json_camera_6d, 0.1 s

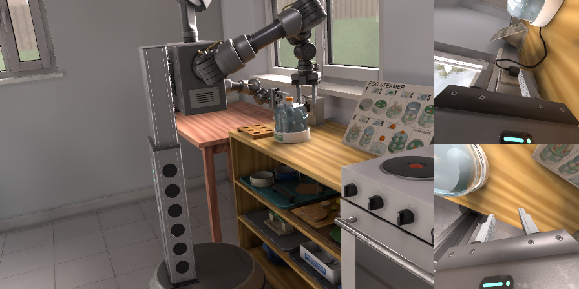R 378 -182 1774, 10 96 27, 87 5 -49, 50. L 372 -240 2265, 55 18 -82, 9 96 27, 54. Base. Camera 557, -9 -96 -27
{"right": {"position": [0.378, -0.182, 1.774], "rotation": [0.483, -0.286, 0.828, 0.870, 0.051, -0.490], "gripper": 0.050}, "left": {"position": [0.372, -0.240, 2.265], "rotation": [-0.833, 0.222, -0.507, 0.091, 0.958, 0.271], "gripper": 0.054}, "base": [0.000, 0.000, 0.000]}

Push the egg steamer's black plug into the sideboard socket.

{"done": true}
